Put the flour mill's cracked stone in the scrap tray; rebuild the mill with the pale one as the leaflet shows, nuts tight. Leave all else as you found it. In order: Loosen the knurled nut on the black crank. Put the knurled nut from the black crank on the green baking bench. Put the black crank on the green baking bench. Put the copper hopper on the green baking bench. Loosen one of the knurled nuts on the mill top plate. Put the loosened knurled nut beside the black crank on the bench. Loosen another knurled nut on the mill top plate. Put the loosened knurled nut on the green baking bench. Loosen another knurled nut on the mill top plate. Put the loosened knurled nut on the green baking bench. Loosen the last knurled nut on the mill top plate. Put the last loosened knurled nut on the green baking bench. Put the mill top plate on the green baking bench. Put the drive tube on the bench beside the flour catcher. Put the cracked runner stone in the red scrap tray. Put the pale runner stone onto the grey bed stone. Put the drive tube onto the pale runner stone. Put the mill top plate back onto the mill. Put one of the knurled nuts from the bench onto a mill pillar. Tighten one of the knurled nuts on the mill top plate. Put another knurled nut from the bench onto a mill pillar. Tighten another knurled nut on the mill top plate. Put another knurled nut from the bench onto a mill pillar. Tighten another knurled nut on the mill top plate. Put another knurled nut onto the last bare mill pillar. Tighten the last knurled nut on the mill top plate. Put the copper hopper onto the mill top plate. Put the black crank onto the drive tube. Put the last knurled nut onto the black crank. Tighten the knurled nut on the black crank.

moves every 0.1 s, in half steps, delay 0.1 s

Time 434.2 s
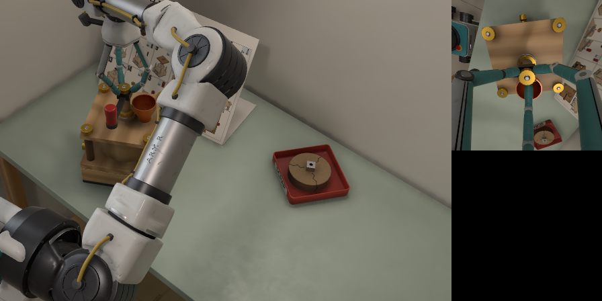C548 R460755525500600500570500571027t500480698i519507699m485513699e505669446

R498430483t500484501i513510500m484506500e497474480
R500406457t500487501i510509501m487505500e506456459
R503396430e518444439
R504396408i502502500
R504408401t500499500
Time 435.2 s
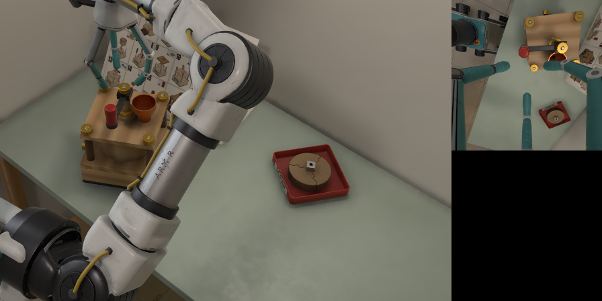C548 R462725500500600501570500571063t500462700i533519699m467519699e513653424

hold
R497498498
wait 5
R496500499
Re497496498
hold
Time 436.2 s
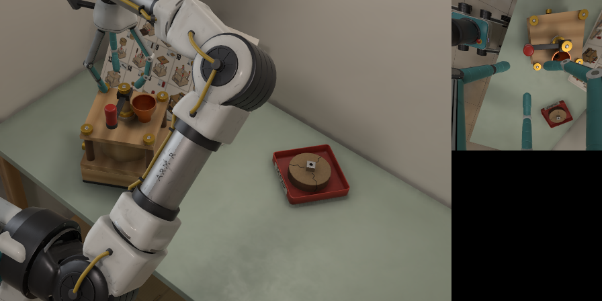C548 R462725498500600500570500571063t500462700i533519699m467519699e514652422

hold
hold
hold
hold
hold
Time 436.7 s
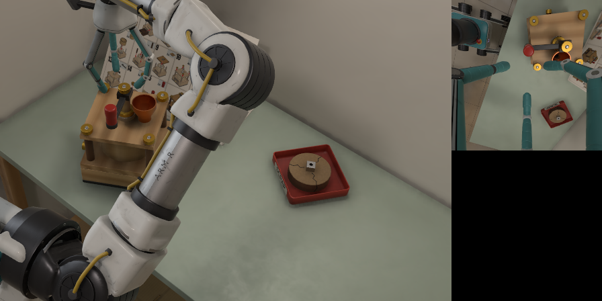C548 R462725498500600500570500571063t500462700i533519699m467519699e513651422

hold
hold
hold
hold
hold
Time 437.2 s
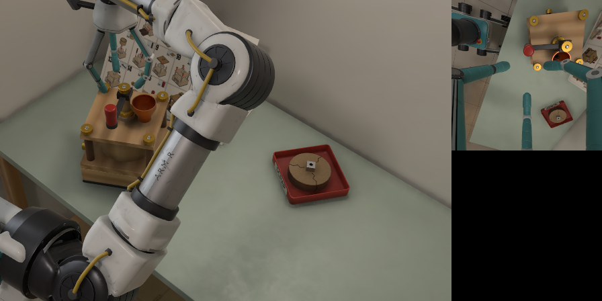C548 R462725498500600500570500571063t500462700i533519699m467519699e513651422

done
